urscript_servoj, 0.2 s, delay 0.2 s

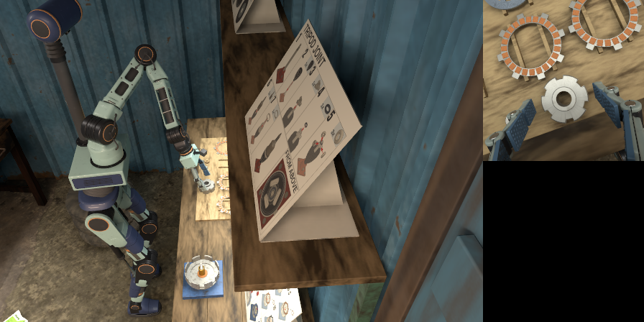R joints -54 57 -57 140 -58 -39 -88, 430 -16 866, 36 -8 -93, -21 -98 0, 92. Torso joints 420. Base. Camera 434 -1378 2135, 9 75 -65, 99 -14 -2
servoj([-0.9441, 0.9917, -0.9881, 2.4445, -1.0107, -0.6750, -1.5359])
rq_move(85)
set_torso([0.420])
set_base([0.000, 0.000, 0.0000])

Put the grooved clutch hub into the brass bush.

servoj([-0.9260, 1.0654, -0.9463, 2.4277, -0.9264, -0.7127, -1.5716])
